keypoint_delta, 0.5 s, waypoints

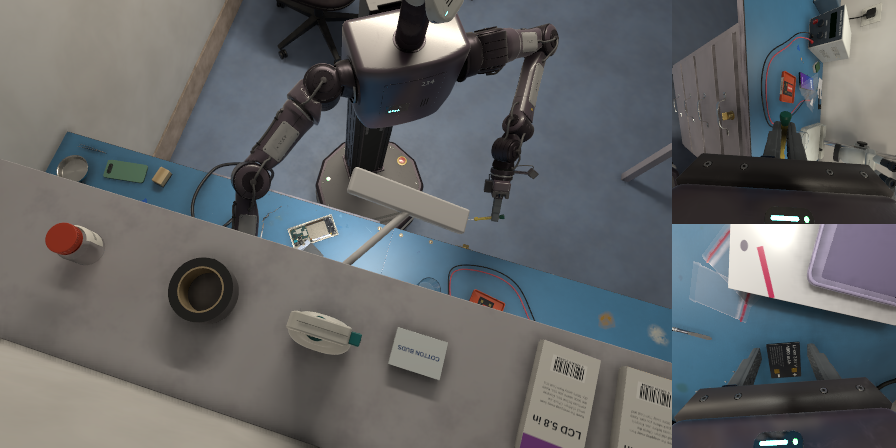R -273 1437 167, 0 100 0, 24 0 -97, 66. L 497 1290 406, -4 57 -82, -26 -80 -54, 8. Base. Camera 1459, 0 96 28, 100 0 0

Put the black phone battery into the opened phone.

R500508501499500498501500498 L501500500501506505497494497 B500500500
